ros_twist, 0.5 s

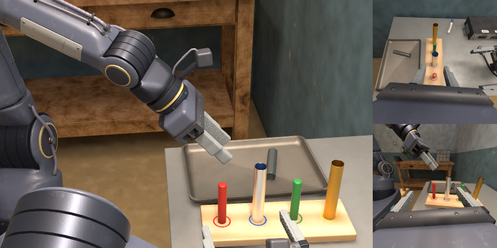R 454 -86 145, -8 99 -7, 99 8 10, 110. L 439 66 190, 66 -6 -75, -9 -100 0, 45. Camera 336 -625 671, 5 85 -53, 100 -8 -3

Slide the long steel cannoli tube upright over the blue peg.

finished: true
